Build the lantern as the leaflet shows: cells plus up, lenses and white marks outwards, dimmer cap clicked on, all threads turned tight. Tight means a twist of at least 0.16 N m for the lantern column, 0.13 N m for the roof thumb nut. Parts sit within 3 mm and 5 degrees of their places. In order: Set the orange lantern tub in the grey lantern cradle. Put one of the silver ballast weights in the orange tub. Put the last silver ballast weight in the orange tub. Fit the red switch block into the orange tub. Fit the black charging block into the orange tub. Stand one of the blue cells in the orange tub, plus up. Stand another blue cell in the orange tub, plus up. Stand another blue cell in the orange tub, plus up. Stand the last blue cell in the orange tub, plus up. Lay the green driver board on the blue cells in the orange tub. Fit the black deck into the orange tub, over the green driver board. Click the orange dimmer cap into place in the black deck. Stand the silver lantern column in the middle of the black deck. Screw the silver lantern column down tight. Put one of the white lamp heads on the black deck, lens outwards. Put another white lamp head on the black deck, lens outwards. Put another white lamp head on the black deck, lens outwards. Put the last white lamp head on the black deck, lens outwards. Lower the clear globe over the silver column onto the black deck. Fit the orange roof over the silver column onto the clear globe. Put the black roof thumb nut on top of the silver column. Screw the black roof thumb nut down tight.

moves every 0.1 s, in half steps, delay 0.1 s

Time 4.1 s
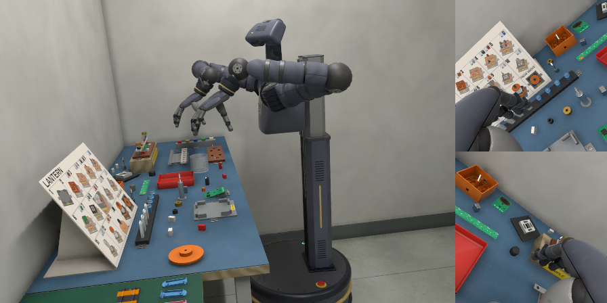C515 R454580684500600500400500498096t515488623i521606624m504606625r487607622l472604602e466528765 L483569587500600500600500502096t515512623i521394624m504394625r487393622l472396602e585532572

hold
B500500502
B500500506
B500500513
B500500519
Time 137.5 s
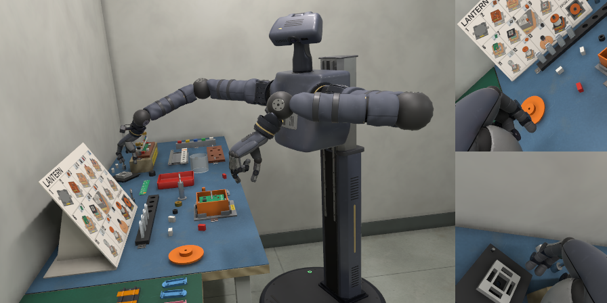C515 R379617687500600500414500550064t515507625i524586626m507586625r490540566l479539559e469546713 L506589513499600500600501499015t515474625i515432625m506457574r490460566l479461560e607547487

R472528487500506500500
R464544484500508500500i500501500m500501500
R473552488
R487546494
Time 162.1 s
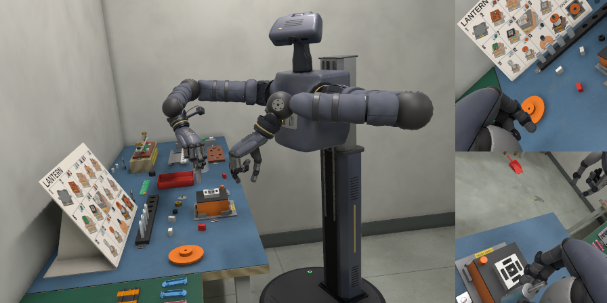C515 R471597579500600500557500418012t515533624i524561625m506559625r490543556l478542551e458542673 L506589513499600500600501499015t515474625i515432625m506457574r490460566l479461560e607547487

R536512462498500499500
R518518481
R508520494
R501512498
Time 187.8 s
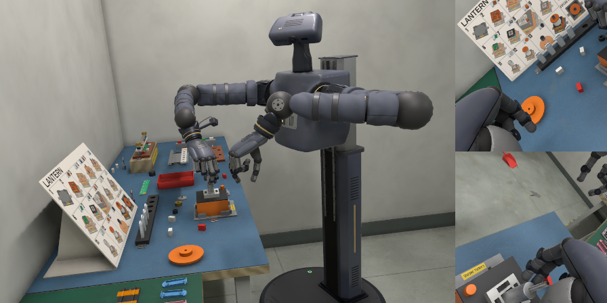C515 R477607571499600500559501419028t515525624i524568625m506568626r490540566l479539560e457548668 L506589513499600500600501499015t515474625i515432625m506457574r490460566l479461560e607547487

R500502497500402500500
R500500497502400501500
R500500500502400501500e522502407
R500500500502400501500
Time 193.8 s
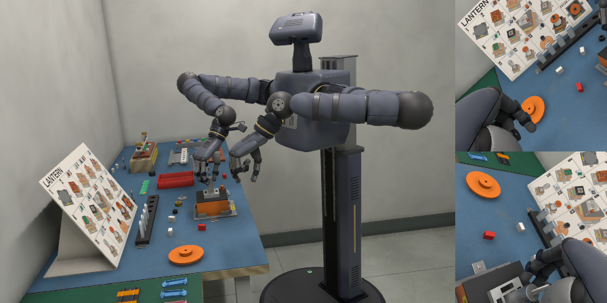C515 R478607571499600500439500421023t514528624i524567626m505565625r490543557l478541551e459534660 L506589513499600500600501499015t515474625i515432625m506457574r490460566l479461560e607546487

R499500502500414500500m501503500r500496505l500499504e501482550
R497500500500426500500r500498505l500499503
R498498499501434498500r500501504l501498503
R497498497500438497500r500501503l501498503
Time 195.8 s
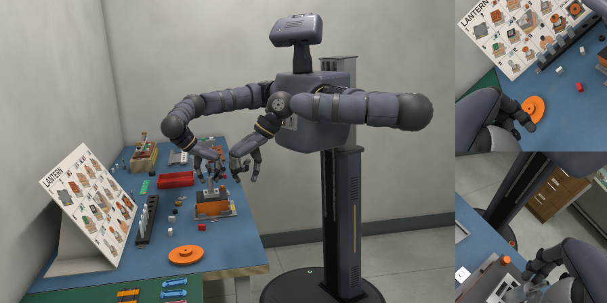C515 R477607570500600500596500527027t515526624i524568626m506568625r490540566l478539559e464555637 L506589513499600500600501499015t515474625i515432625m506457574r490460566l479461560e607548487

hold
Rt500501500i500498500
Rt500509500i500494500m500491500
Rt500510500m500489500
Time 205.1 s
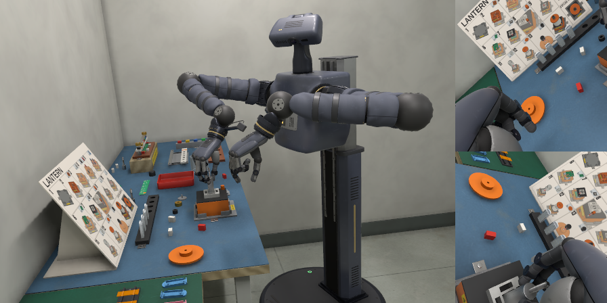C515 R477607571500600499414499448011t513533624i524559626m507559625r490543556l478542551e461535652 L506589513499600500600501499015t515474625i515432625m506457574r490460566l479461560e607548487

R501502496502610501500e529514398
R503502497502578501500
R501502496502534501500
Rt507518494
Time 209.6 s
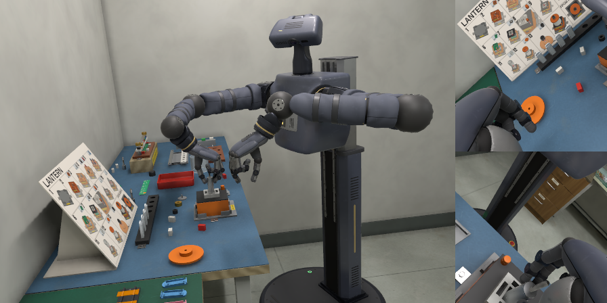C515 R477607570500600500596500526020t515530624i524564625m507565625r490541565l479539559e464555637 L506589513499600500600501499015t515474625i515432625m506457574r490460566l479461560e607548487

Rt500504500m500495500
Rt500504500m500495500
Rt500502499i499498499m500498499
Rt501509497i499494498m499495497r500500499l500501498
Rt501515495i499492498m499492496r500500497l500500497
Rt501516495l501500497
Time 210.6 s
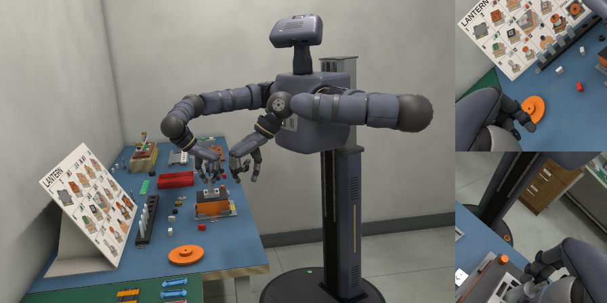C515 R477607570499600500599501512012t515534624i524562625m506560625r490541561l479540555e463555639 L506589513499600500600501499015t515474625i515432625m506457574r490460566l479461560e607548487

R500500503498604499500t501511496l500500498
R500500503497610500500t501513496m500495498r500501497l500501498
R502500501497606500500t502515495i499493498m500494498l500501498e488472588
R502500501497596500500t503516495m500493497e496446569
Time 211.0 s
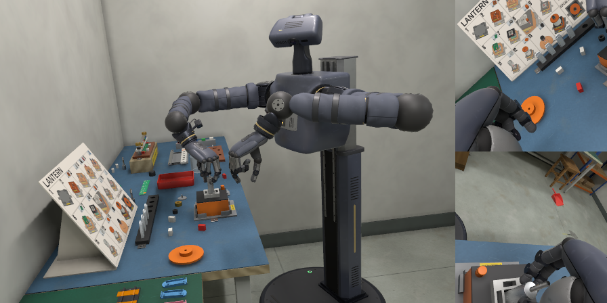C515 R477607571499600501574501432012t514534624i524561625m506560625r490541557l479541552e457552663 L506589513499600500600501499015t515474625i515432625m506457574r490460566l479461560e607548487

R503500500498588499500t503514496m500494498r499501499l500501499e502432548
R503500500498574499500t503515495i498494498
R503500500498564499500i498494498m499494497r500501499
R501500498500560500500t503516494r500501499e514430496
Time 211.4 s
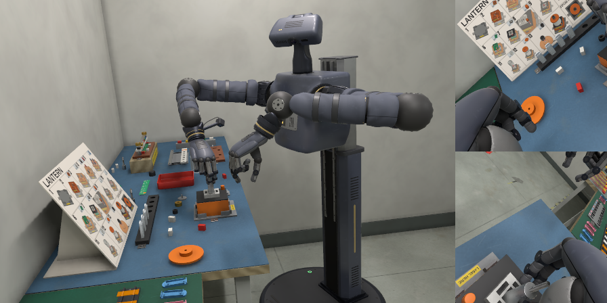C515 R477607571499600500530500405012t514533624i524561625m506559625r490542557l478541551e458541669 L506589513499600500600501499015t515474625i515432625m506457574r490460566l479461560e607548487

R503500500500558500500e512450489
R503500500500560500500e501496496
R501500498499562502500e494528495
R500500497499564502500
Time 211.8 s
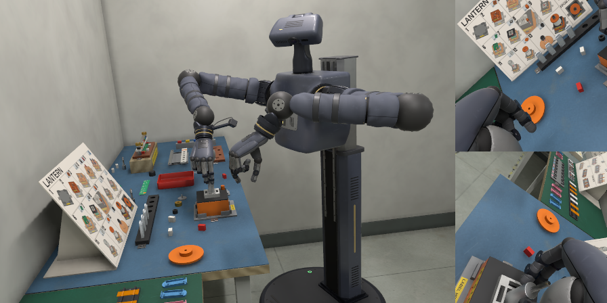C515 R478607571500600500481500402011t514534623i524561625m506559624r490543556l478542551e459535669 L506589513499600500600501499015t515474625i515432625m506457574r490460566l479461560e607548487

R501500496502578501500
R501500496502592501500
R501498496500602503500e510502415
R501500496499608502500
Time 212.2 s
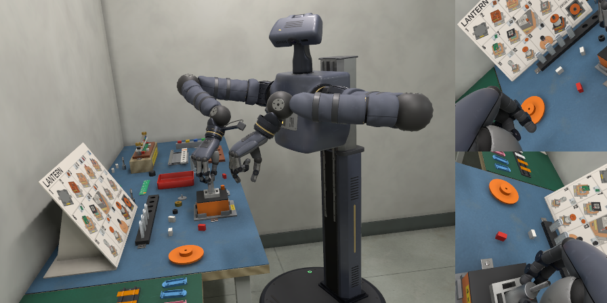C515 R478607571500600500425500434011t514534623i524561625m506559624r490543556l478542551e460537657 L506589513499600500600501499015t515474625i515432625m506457574r490460566l479461560e607547487

R500500497500612503500e526508392
R500500497502608501500
R500500497502574501500t505516495i499493498m500494498
R500500497502532501500
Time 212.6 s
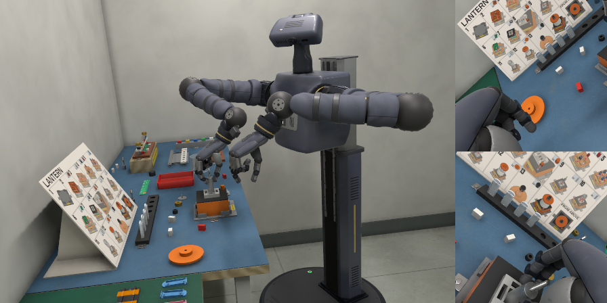C515 R478607571500600499400500495012t514534623i524561625m505559624r490543556l478542551e463539641 L506589513499600500600501499015t515474625i515432625m506457574r490460566l479461560e607547487

R498500499
hold
hold
R498500499503492500500t504513496i499494498m500495498e500492503
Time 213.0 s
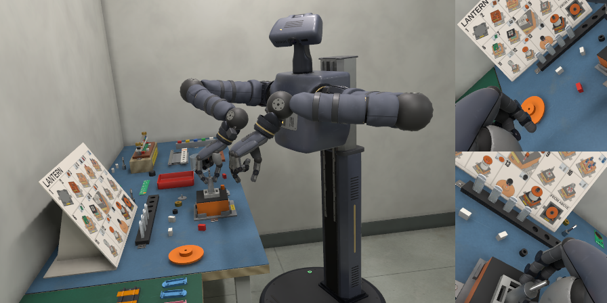C515 R478607571499600499400499502011t514534624i524561625m505559625r490543556l478542551e464540638 L506589513499600500600501499015t515474625i515432625m506457574r490460566l479461560e607547487

R498500499503478500500t502506498i499497499m500498499
R498500499502450501500t500499500i500501500m500501500
R497500500500422500500t499498500i500502500m500502500e480490566
R499500502501410498500t499497500i500503500m500504500
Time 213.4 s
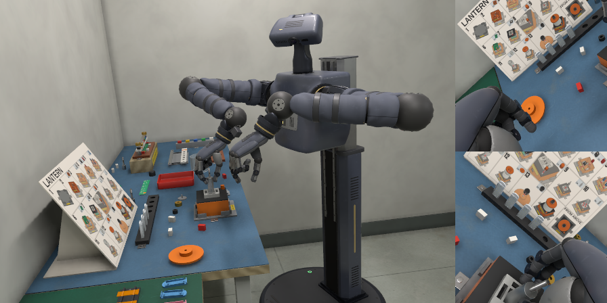C515 R478607571499600500406499467015t514531624i524563625m505561625r490543556l478542551e462537646 L506589513499600500600501499015t515474625i515432625m506457574r490460566l479461560e607547487

R499500502500406500500t500497500i500504500m500504500e482496586
R500500500500406500500t500495500i500504500m500506500r500500503l500500502
R499500502500408500500t501496500r500499504l500499503
R499500502500414500500m501503500r500498507l501498506e495498560
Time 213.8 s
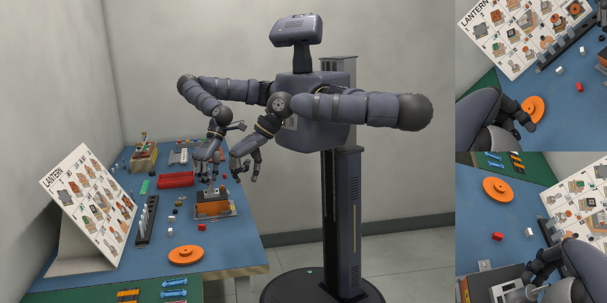C515 R478607571499600501449500414026t514526624i524567625m505567625r490542558l478541553e459537663 L506589513499600500600501499015t515474625i515432625m506457574r490460566l479461560e607548487

R499500502500420500500i500501500e502480538
R497500500501428498500r500501503l500500503
R497498497500436497500r500500502l500500502
R497498497498440499500r500500502l500500502
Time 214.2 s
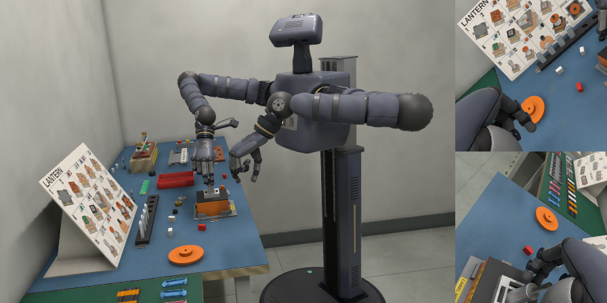C515 R478607571499600501501501400027t515526624i524568625m506568625r490542564l478540558e459535669 L506589513499600500600501499015t515474625i515432625m506457574r490460566l479461560e607548487

R497500500498452499500
R500500500500474500500r500499501
R500500500500492500500r500499501
hold
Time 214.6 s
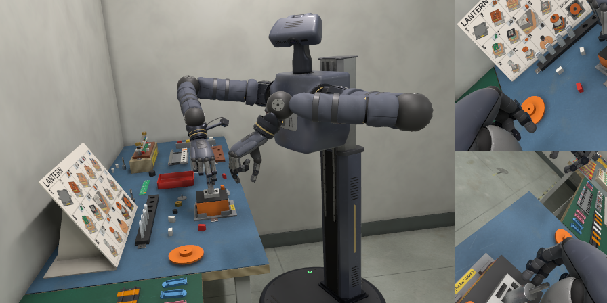C515 R477607571499600500523500403027t515526624i524568625m506568625r490540566l478540559e458539670 L506589513499600500600501499015t515474625i515432625m506457574r490460566l479461560e607548487

hold
R500500503t500503500i500496500m500496500
hold
R499500502i500496500m500496500
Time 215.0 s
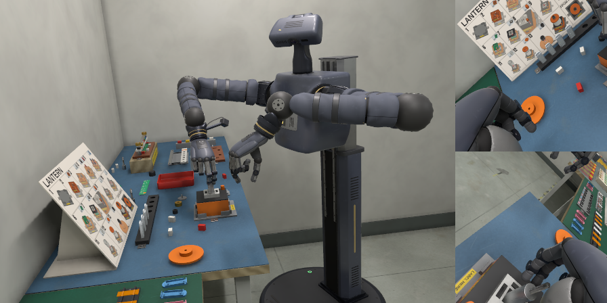C515 R477607571500600500523500403022t515528624i524565625m506565625r490540566l478540559e458539670 L506589513499600500600501499015t515474625i515432625m506457574r490460566l479461560e607548487

Rt500503500i500496500m500496500
Ri500496500m500496500
R500500500500502500500t500503500i500496500m500496500
R500500500500516500500t500503500m500496500
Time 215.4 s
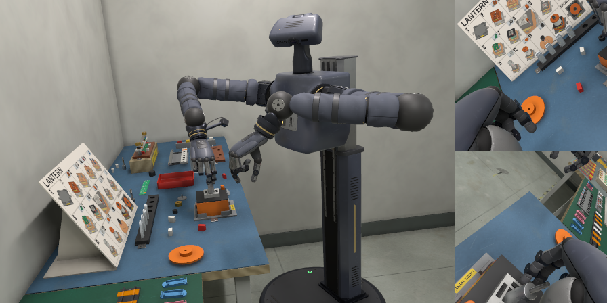C515 R477607571500600500523500403016t515530624i524561625m506561625r490540566l478540559e458539670 L506589513499600500600501499015t515474625i515432625m506457574r490460566l479461560e607548487

R500500503500530500500t500498500i500501500m500498500
R500500503500546500500t501508497i499495498m500497498r500500499e503488500
R502502501500556500500t502519494i498490497m499492496r500500497l500500498e496520502
R502502501500564500500t503524492i498488496m499489495l501500497e494538492
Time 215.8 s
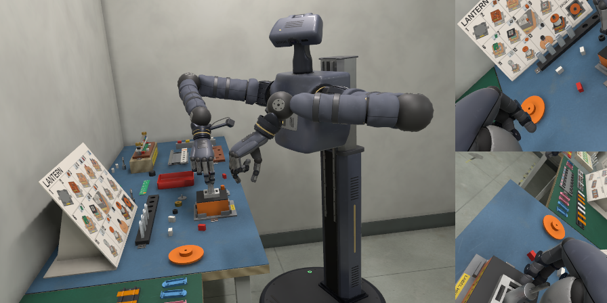C515 R477608571500600500492500400012t514532623i524560625m506559625r490540565l478540559e458538670 L506589513499600500600501499015t515474625i515432625m506457574r490460566l479461560e607548487

R500500500500572500500t504525491i498488496m499488495r500500497
R501500498500568500500i498487495m500488494r500500497l501501498
R501500498500552500500i497486495m500487494r500500497l500500498
R501500498500540500500t504525490r500500497l500500498
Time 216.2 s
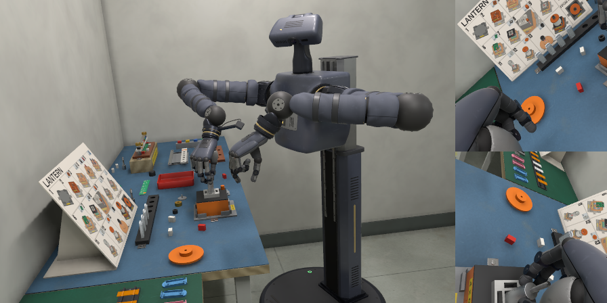C515 R477607571500600500451500413011t514533623i525559625m506559625r490540561l479540556e458542667 L506589513499600500600501499015t515474625i515432625m506457574r490460566l479461560e607547487

R501500498500538500500r500500497l500500498
R501500498500538500500
R503500497500536500500r500501498l500501498e505494465
R503500497500536500500
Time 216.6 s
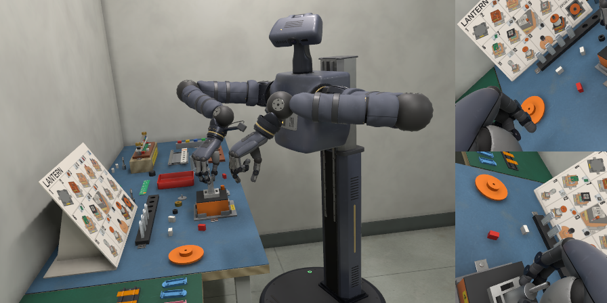C515 R477607571499600500426499433011t514533624i524559625m507559625r490540558l479540553e459542658 L506589513499600500600501499015t515474625i515432625m506457574r490460566l479461560e607548487

R503500500501536498500
R503500500501536498500r500501499l500501499
R501500498500538500500
R503500497500530500500
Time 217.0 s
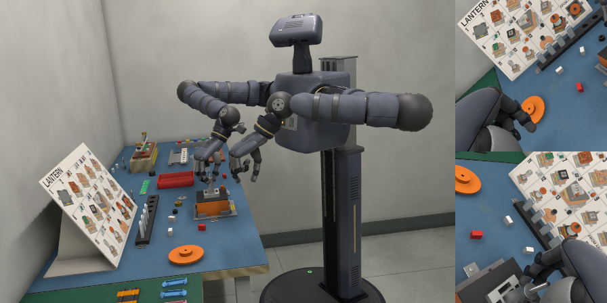C515 R478607571499600500410499456011t514533624i524559625m507559625r490541557l478542552e460543651 L506589513499600500600501499015t515474625i515432625m506457574r490460566l479461560e607548487

Rr499501499l500500499
R501500498
hold
hold
R501500498501492498500t503513496i499493498m499493497
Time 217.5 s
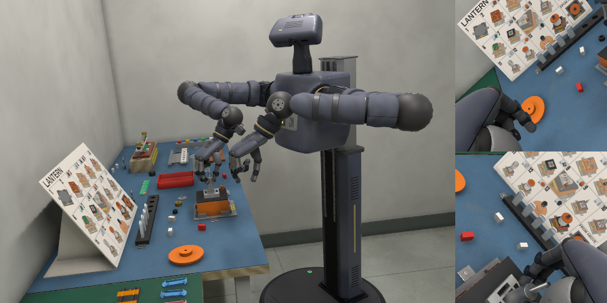C515 R478607571499600500408499461011t513533624i524559625m507559625r490542556l478542551e460543649 L506589513499600500600501499015t515474625i515432625m506457574r490460566l479461560e607548487

R500498500501480498500t500499500i500499500m500499500e497494516
R500498500501456498500t500499500i500501500m500502500
R502500501500432500500t500498500i500503500m500503500e489494561
R500500503498420499500t500498500i500504500m500504500
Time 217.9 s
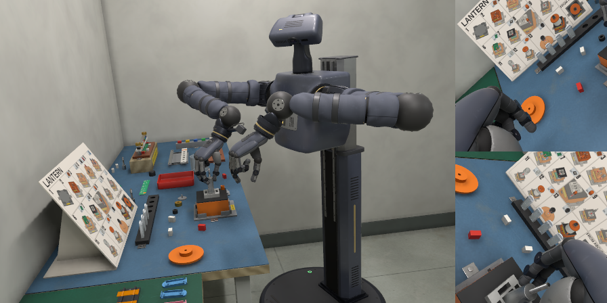C515 R478607571500600501419500441015t514530624i524560625m507561625r490542556l478542551e459542657 L506589513499600500600501499015t515474625i515432625m506457574r490460566l479461560e607547487

R499500502498420499500t500494500i500507500m500507500r500499502l500499501
R499500502500420500500r501497503l501497503
R499500502500424500500t501497500r500499506l500499504e500490544
R498498499498452499500r500500504l501499503
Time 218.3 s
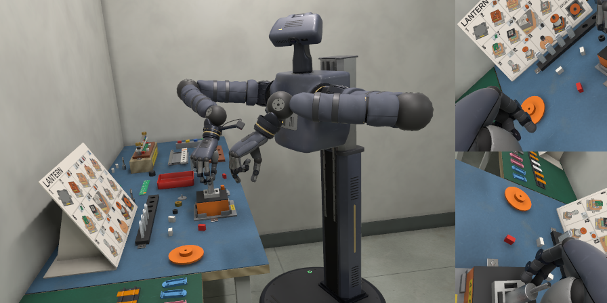C515 R478607571499600501467500406027t514525624i524567625m507568625r490540558l478540553e458541669 L506589513499600500600501499015t515474625i515432625m506457574r490460566l479461560e607547487

Rr500500503l500501504
Rr500500502l501499504
Rr500500502l501499504
Rr500500502
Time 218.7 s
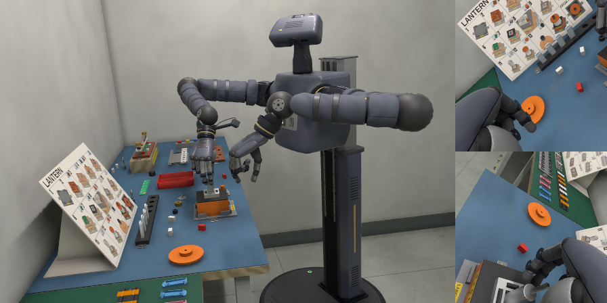C515 R477607571500600500480500402028t514525624i524568625m507568625r490540563l478539558e458541670 L506589513499600500600501499015t515474625i515432625m506457574r490460566l479461560e607548487

Rr500500502
R500502503r500500502
hold
hold
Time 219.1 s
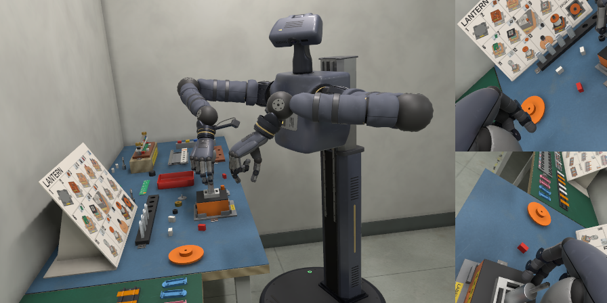C515 R477607571500600500480500402028t514525624i524568625m507568625r490540566l479539559e458541670 L506589513499600500600501499015t515474625i515432625m506457574r490460566l479461560e607548487

hold
Rt501504501i499495500m500495500
hold
Rt500504500i500494500m500495500
Rt500506500i500494500m500495500
Ri500494500m500495500
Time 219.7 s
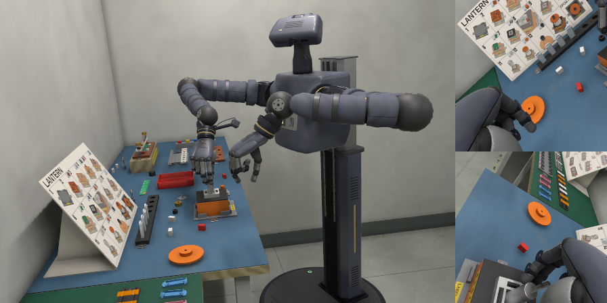C515 R477607571500600500480500402018t515529625i524562626m507563625r490540566l479539559e458541670 L506589513499600500600501499015t515474625i515432625m506457574r490460566l479461560e607548487

Rt500505500i500499500m500495500
Rt500506498i499496498m500497498
R502502501t502516494i498491496m499493496r500500498l500501498
Rt502521492i498488496m499491495r500500497l501500497
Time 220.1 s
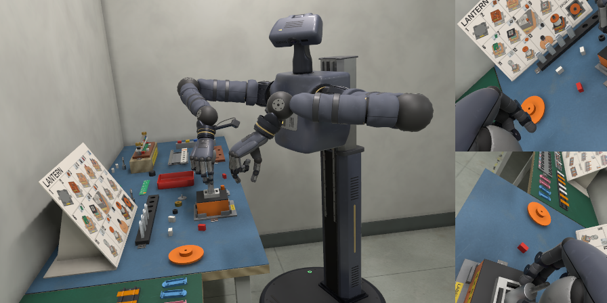C515 R477607571500600500480500402013t515532624i524560625m507560625r490540565l479539559e458541670 L506589513499600500600501499015t515474625i515432625m506457574r490460566l479461560e607548487

Rr500500497l501500497
R500500500500508500500r500500497l501500497
R500500500500522500500r500500497
R500500500500532500500r500500497l500500498
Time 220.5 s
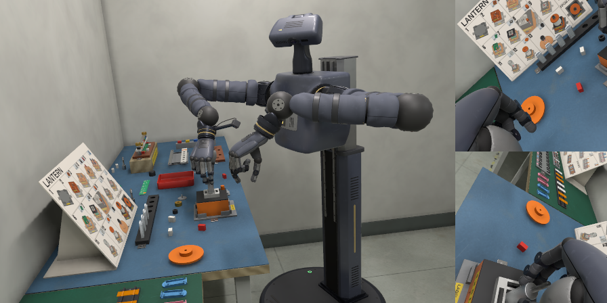C515 R478608571500600500473500404011t514533624i524560626m506560625r490540561l479539555e458541669 L506589513499600500600501499015t515474625i515432625m506457574r490460566l479461560e607548487

R500500500500536500500t504519493r500500497l500500498
R501500498500536500500
R503500500500534500500r500501498l500501498
R503500500500534500500t505520493i498489496m500491496
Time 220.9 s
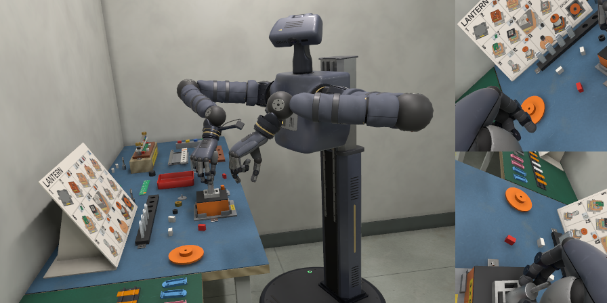C515 R478608571500600499448500414011t513533624i524559625m506560625r491540558l479540553e458543665 L506589513499600500600501499015t515474625i515432625m506457574r490460566l479461560e607548487

R501500498502534501500t505519493r500501498e504492467
R501500498502534501500t506522492i497488496m499490496r499501499l500501499
R501500498500534500500t506525490i497487495m499488495
R501500498500534500500t507527489i497486495m499487494r499501499l500501499
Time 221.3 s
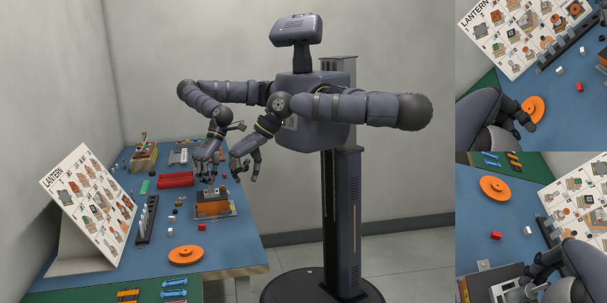C515 R478608571500600499428499430011t512533624i524558625m506560625r490541557l478541552e458542659 L506589513499600500600501499015t515474625i515432625m506457574r490460566l479461560e607547487

R500500500500534500500r500502499
R501500498502526501500t509527489
hold
hold
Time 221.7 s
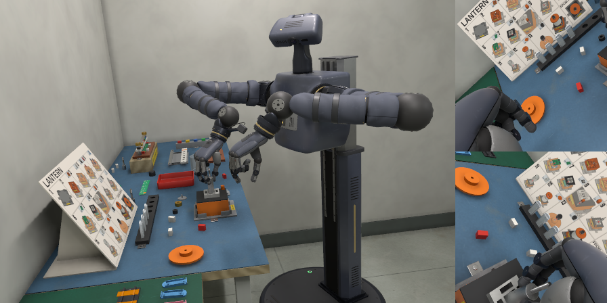C515 R478608571499600500417499444010t511533624i525558625m506560625r490543556l478541551e459542654 L506589513499600500600501499015t515474625i515432625m506457574r490460566l479461560e607547487

hold
R500500500501492498500t505514495i498493497m500493497
R500498500501482498500t499500500i500499500m500499500
R500498503500462500500t500499500i500501500m500502500e494492539
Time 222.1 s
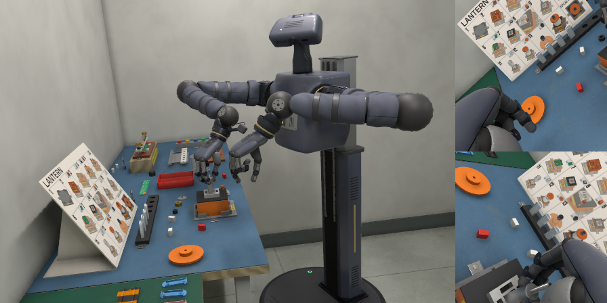C515 R478608571500600500421500439012t511532624i525558625m506560625r490543556l478541551e459542656 L506589513499600500600501499015t515474625i515432625m506457574r490460566l479461560e607547487

R500500503500440500500t500498500i500503500m500503500
R500500503500430500500t500497500i500504500m500504500
R499500502498434499500t501493500i500509500m500507500r500499502l500499501
R497500500498460499500t502495500i499507500r500497503l501497503e499496530
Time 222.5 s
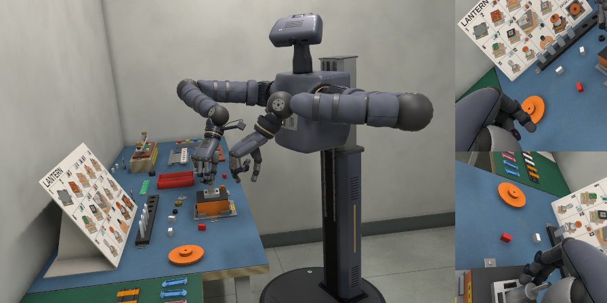C515 R478607571500600500457500410021t511528624i525564626m506565625r490543556l478541551e458542667 L506589513499600500600501499015t515474625i515432625m506457574r490460566l479461560e607548487

R498500499498486499500t503497500m500503500r500498506l501498505
Rr500499504
R502500501500500500500l500500502
Rt501505500i500495500m500496500r500500505l500500504
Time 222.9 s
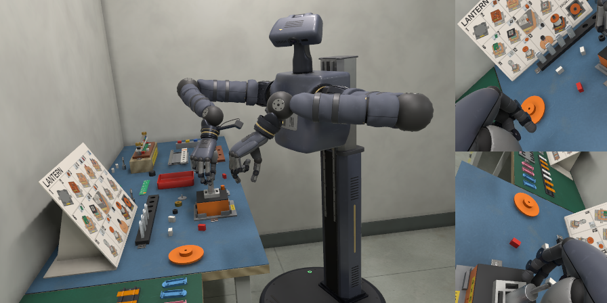C515 R478607571500600500463500407028t514525624i524568626m506568625r490540562l479539556e458541668 L506589513499600500600501499015t515474625i515432625m506457574r490460566l479461560e607547487

Ri500494500m500495500
Ri500494500m500495500
Rt500504500i500494500m500495500
Ri500494500m500495500
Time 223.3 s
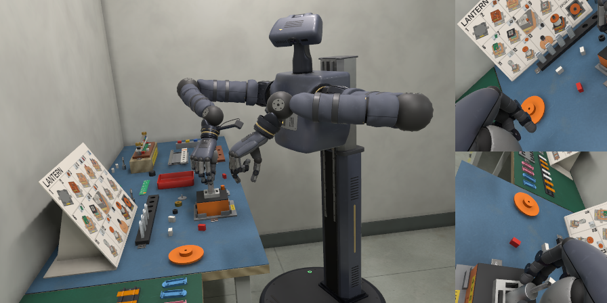C515 R478607571500600500463500407016t515530624i524561626m506562625r490540566l479539559e458541668 L506589513499600500600501499015t515474625i515432625m506457574r490460566l479461560e607547487

Rt500503500i500494500m500495500
R500500503t501507498i499495498m500497498
Rt503523492i497488495m499490495r500500497l500500498
Rt505536482i496482491m499483490l501500497
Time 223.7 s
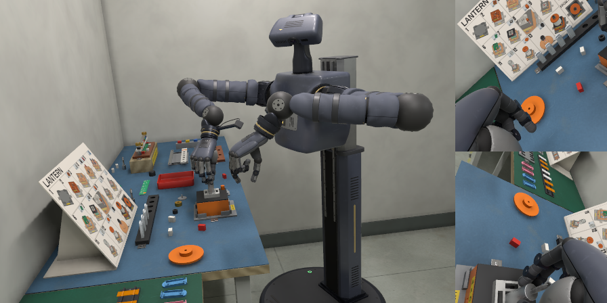C515 R478607571500600500463500407012t515532624i524559626m506560625r490540566l479539559e458541668 L506589513499600500600501499015t515474625i515432625m506457574r490460566l479461560e607547487

Rt505539479i496479490m499481489r500500497
Ri495478490m498480489r500500497l501501497
Rt504538480i493480491m497479489r500500497
Ri491486493m495477488r500500497l500500498
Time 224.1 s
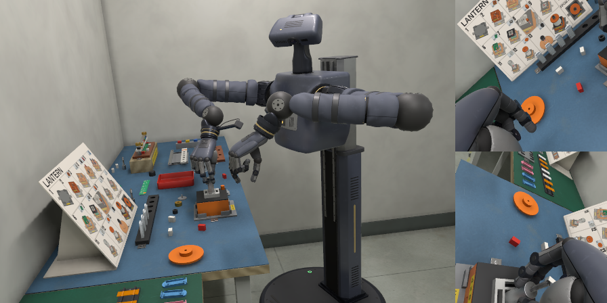C515 R478608571500600500463500407008t513535623i528553624m510562625r490540561l479540555e458542668 L506589513499600500600501499015t515474625i515432625m506457574r490460566l479461560e607547487

Rt508538480r500500497l500500498
R498500499500502500500
R498500499500512500500t511537480r500501497l500501498
R498500499500522500500
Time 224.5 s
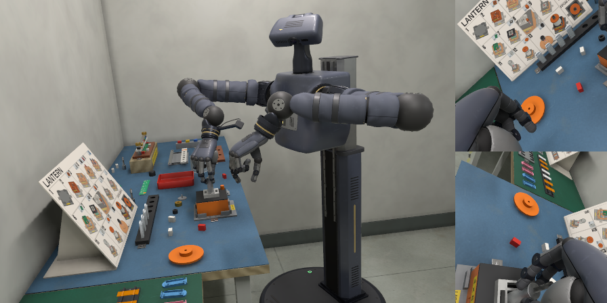C515 R478607571500600499461499408006t511535623i526553624m503561625r490540559l479540553e458542668 L506589513499600500600501499015t515474625i515432625m506457574r490460566l479461560e607547487

R501500498500532500500
R501500498500536500500t511537480i494485493r499501499l500501499
R501500498500536500500
R500500497501538498500e504492467
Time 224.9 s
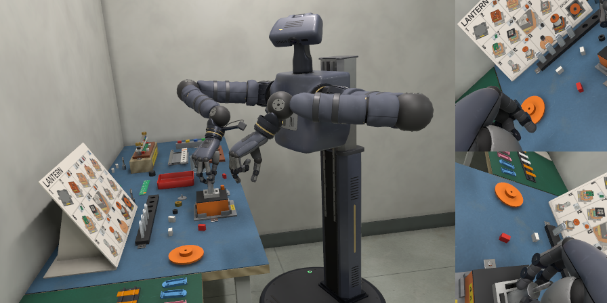C515 R478608571500600499441499419006t512535623i526553624m503560625r490542557l478541552e458543664 L506589513499600500600501499015t515474625i515432625m506457574r490460566l479461560e607547487

R500500497503538500500r500502499
R500500500502534501500
R500500500500522500500i493484492m502477487
hold
